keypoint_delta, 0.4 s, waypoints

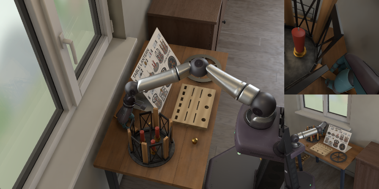R -151 1587 1113, 21 97 9, -72 22 -66, 9, tips 15 30 124, 15 64 125, 6 45 63, -10 41 57, -22 41 51. Base. Camera 1631, -4 77 64, 100 5 0

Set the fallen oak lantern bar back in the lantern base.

R500494501493503493506499505t502523492i504477491m500500500r500502499l501500500 B500500500
